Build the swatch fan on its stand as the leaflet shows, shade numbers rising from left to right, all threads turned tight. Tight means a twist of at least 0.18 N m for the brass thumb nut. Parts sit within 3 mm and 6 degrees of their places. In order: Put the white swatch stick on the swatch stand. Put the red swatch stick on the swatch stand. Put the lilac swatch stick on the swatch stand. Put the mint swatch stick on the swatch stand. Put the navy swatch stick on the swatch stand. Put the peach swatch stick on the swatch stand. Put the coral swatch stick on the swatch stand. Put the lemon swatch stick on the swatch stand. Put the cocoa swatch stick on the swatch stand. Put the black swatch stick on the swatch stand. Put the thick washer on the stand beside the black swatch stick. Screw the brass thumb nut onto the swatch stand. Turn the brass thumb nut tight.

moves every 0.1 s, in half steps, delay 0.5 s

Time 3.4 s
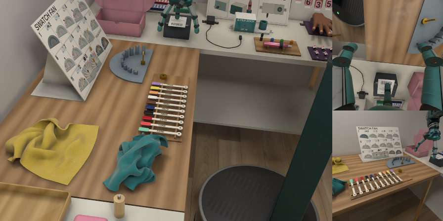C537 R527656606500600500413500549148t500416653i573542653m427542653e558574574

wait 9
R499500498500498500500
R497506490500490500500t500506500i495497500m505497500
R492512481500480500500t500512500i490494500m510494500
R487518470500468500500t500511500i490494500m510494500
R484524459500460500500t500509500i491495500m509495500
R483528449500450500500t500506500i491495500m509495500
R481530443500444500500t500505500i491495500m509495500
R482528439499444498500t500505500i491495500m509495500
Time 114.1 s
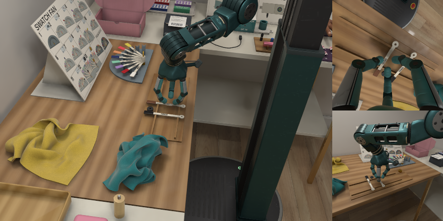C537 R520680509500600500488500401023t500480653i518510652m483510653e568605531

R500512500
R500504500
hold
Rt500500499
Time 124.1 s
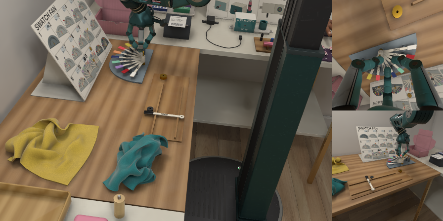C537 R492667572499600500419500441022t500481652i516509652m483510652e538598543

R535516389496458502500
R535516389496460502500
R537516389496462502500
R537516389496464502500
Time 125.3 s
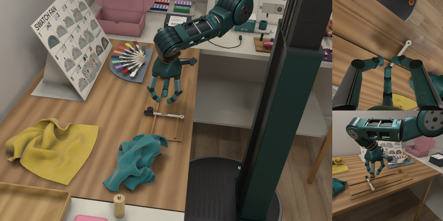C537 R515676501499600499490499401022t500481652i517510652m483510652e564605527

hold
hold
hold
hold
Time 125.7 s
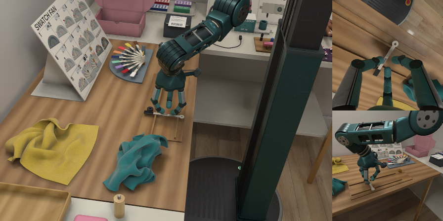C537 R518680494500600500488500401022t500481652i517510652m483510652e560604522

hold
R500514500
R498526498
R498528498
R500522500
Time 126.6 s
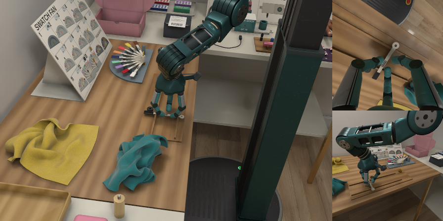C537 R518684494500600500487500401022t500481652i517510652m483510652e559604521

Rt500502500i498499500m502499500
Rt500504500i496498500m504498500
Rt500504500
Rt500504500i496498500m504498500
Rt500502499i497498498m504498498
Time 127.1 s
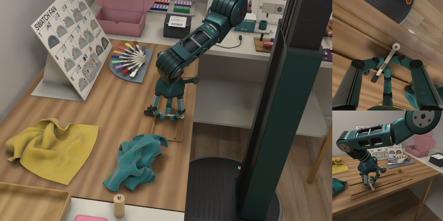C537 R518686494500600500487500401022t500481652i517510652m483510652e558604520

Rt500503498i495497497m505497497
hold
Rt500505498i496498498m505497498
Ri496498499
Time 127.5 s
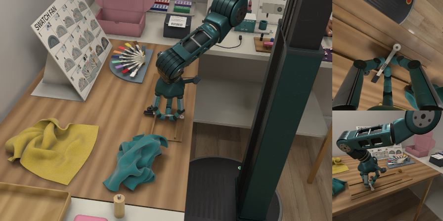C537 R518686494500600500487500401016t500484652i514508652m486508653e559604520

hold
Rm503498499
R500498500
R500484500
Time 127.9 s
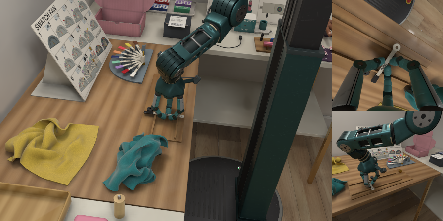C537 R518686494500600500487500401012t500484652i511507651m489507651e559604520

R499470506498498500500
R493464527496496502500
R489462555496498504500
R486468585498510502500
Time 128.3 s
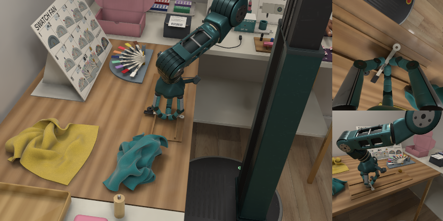C537 R518686494500600500487500401010t500484652i511506651m489506651e559604520

R482474605498522502500
R481480613500530502500
R481484613502536500500
R483486609504540500500
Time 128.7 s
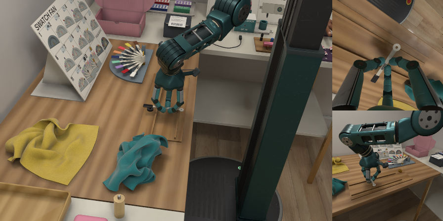C537 R517680498499600498489498401010t500484652i511506651m489506651e561604524

R483486609504540500500
R483486609504542500500
R483486609502544500500
R481488609502544500500
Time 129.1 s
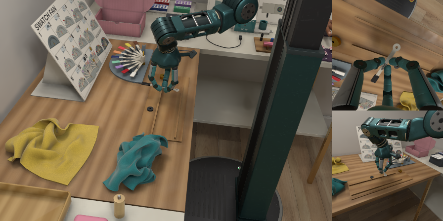C537 R513674523498600497469496405010t500484652i511506651m489506651e569605532

R481492609504544500500
R480494607502544500500
R480496607500546500500
R476500602500548498500
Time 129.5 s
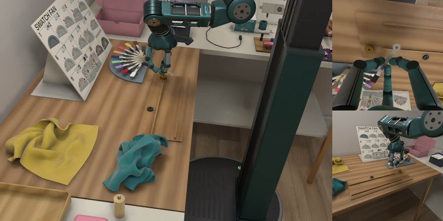C537 R509671547497600498441497420010t500484652i511506651m489506651e566605532

R472502598500550498500
R472504584500550498500
R471506568500550496500
R475508548500542496500
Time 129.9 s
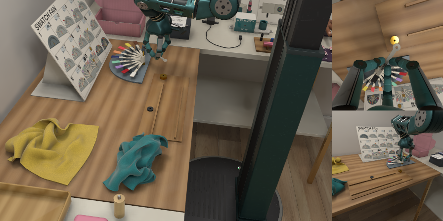C537 R506670567497600499420497440010t500484652i511506651m489506651e558604536

R481508532502534498500
R488506519502524498500
R491504511500514498500
R495502506500506500500
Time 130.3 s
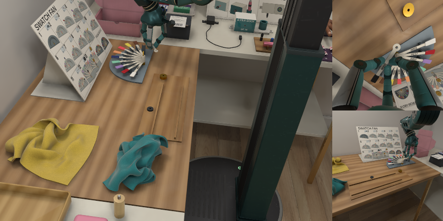C537 R500671589498600499402498478010t500484652i511506651m489506651e538597552

hold
hold
hold
hold
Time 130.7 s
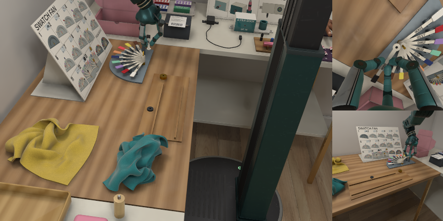C537 R497672594500600500400500496010t500484652i511506651m489506651e531591558

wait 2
R489500493500502500500
R477502488
R477504490
R485504492
R494504495
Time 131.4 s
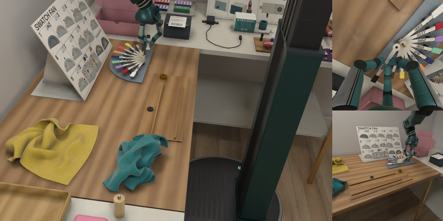C537 R497672594500600500400500498010t500484652i511506651m489506651e530590559

R498504500
R500506500
R500506500
R500508500
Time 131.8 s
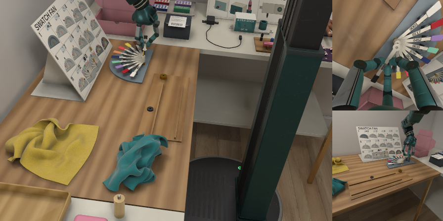C537 R493673592500600500400500499010t500484652i511506651m489506651e526588560

R500508500
R500504500
hold
hold
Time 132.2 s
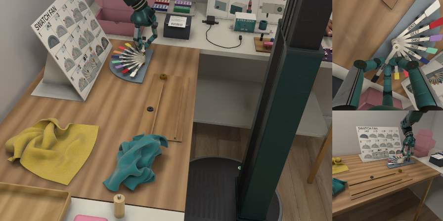C537 R492674592500600500400500499010t500484652i511506651m489506651e525587560

hold
hold
R500506500
R500510500500498502500
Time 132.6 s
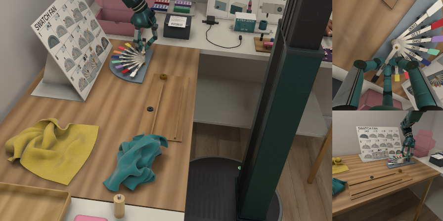C537 R492675592500600500400500499010t500484652i511506651m489506651e524586561

hold
R500502500500500502500
hold
hold
Rt500503499i499499499m501499499
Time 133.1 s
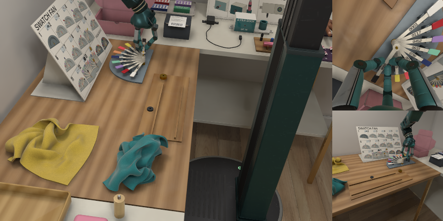C537 R492676592500600500400500499010t500484652i511506651m489506651e523585561

Rt500501500i500500501m501500500
Rt500499500i501501500m499501500
Rt500498500i502501500m498501500
Rt500498499i503502500m497502500
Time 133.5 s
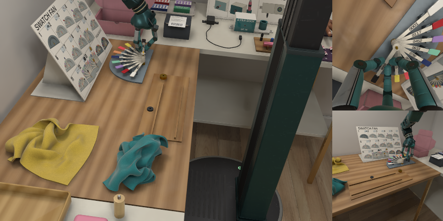C537 R492676592498600500400498498010t500484652i511506651m490506651e524586561

Rt500498499
Ri503502500
Rt500500501m498501500
Rt500501500m498501500
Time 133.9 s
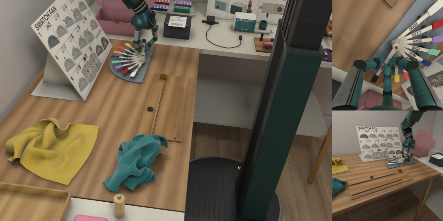C537 R492677592498600499400498498013t500482653i511507651m489506651e524586561

Ri500500501m498501501
Ri500500501m499500501
Ri499500500
hold
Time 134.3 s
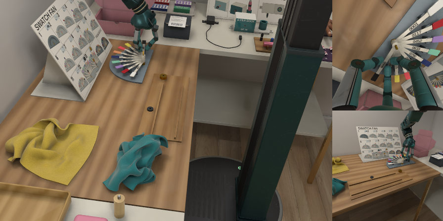C537 R492677592498600499400498498018t500480653i515508651m487508651e524586561

hold
R500486500t500497500i503502500m496502500
R498470496502496500500i504502501m494503501
R491462485502484504500i504502501m496502501
R483462468503472508500
R476472439505464513500
R470490413507466515500
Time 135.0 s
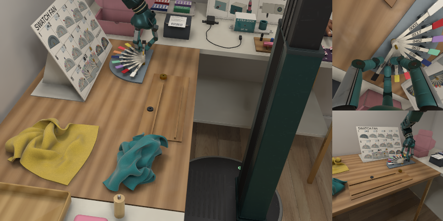C537 R492676592498600500400498498017t500481652i514508651m486508651e524586561

R478516399505490513500
R488538396499520510500
R498544401493538507500
R505542406491548505500
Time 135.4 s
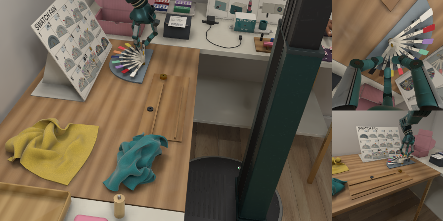C537 R490669589495600501401495487026t500479652i518510652m481511652e531592555

R513534411490554503500
R518524413490556501500
R522516414490556499500
R524508416488556497500
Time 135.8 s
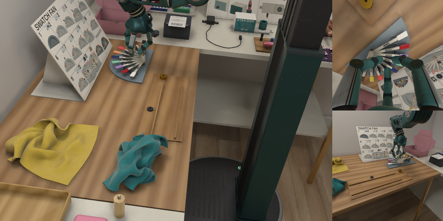C537 R485673566485599504402486484026t500478652i518510652m481511653e538599541

R526500416489556493500
R528494416491556493500
R530492415491556493500
R535490413491554491500
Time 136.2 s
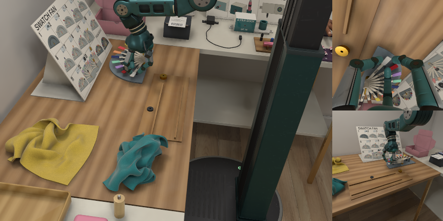C537 R488679546485599504404485524026t500478652i518510652m481511653e543601537

R532490417493552491500
R532494423493550493500
R526504436495542493500
R521512450497534494500
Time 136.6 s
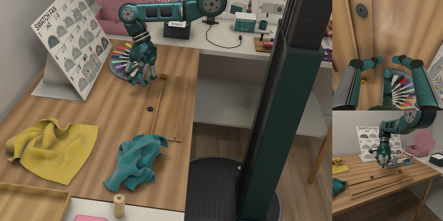C537 R493679530490599503419490557026t500478652i518510652m481511653e548602534

R511518471496520498500
R505520488
R502512498498502500500
R500504500
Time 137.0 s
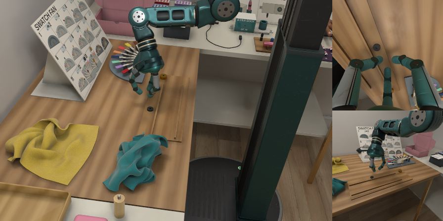C537 R500677512497600502446497584026t500478652i518510652m481511653e557604531

hold
hold
hold
hold
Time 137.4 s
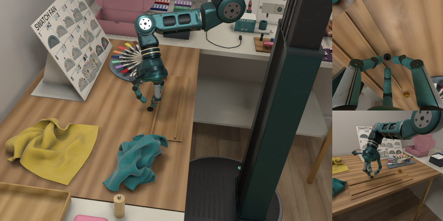C537 R503681505500600500460500592026t500478652i518510652m481511653e559605531

hold
R500510500
R500520500
R500522500
R500518500
R498512500
R498508500
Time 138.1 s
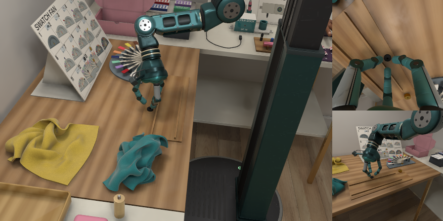C537 R503681505500600500461500592026t500478652i518510652m481511653e559605531

R500504500
hold
hold
Rt500504500i496498500m504498500
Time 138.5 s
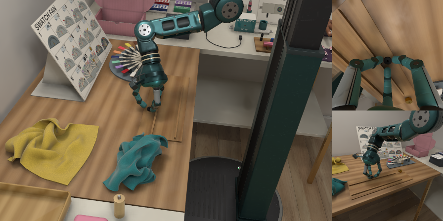C537 R504686505500600500461500592026t500478652i518510652m481511653e557604530

hold
Rt500504500i496498500m504497500
R500502498t500504500i496498500m505497499
Rt500504500i496498500m505497499
Rt500502501i500500501m505497500
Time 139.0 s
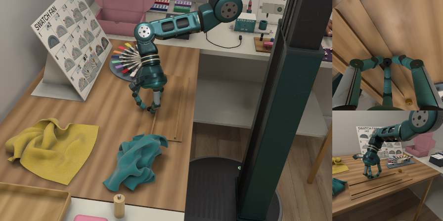C537 R503687505500600500461500592026t500479652i518510652m482511652e557604530

Rt500499500i499499500m501500500
Rt500503498i495497497m505497497
Rt500505497i492495496m507496496
hold
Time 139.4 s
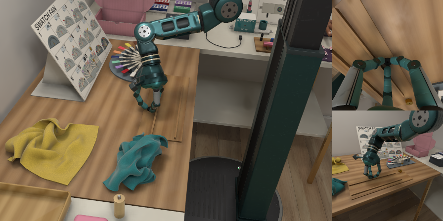C537 R503687505500600500461500592016t500484652i514508653m485509653e557604530

Ri494496497m505497498
Rt500503499i495497497m505497497
Ri494496497m506496497
Rt500502499i493496496m507496496
Rt500503499i492495496m508495496
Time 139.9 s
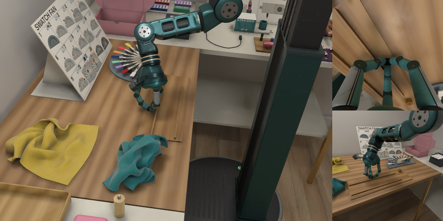C537 R503686505500600500461500592011t500486651i512507652m488507652e557604530

R500496500i491495495m509495495
R500480500
R501462510500504500500t500504498
R501452532500508500500
R504454563500514500500
R505464595500520500500
R505476613500524500500
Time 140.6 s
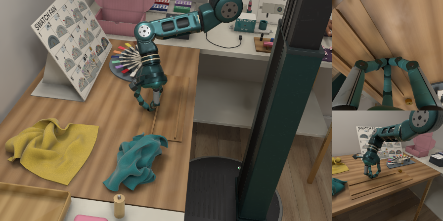C537 R503686505500600500461500592007t500489650i510506651m489506651e557604530

R504484621502528500500
R504490621502528498500
R504492621502526498500
R504492621502526498500
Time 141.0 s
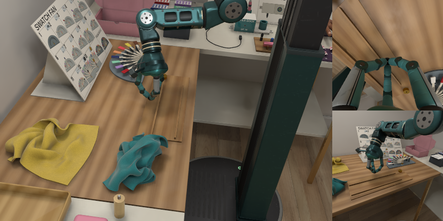C537 R504677512500600500466500594007t500489651i510506651m489506651e562605532

R502492623502526498500
R501492619502526498500
R495492614504524498500
R486494599504518500500
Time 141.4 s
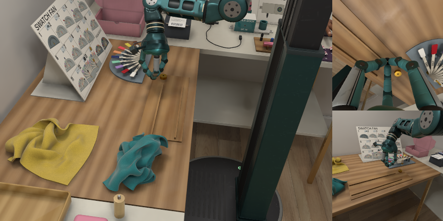C537 R505673537500600499485501599007t500489651i510506651m489506651e564605534

R478494578502510500500
R475496554
R475496530
R483498512
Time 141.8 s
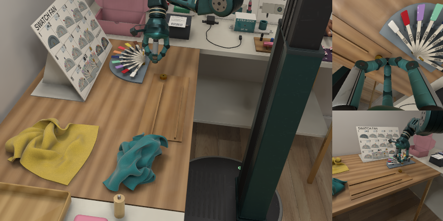C537 R505671563500600499505501600007t500489651i510506651m489506651e558604542

hold
hold
R500500500
hold
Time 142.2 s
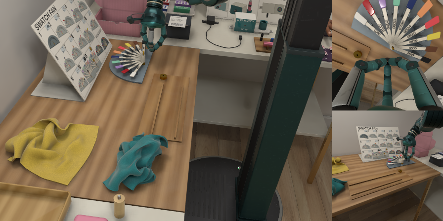C537 R501669581500600500514500599007t500489651i510506651m489506651e549600554

hold
hold
hold
R484500494
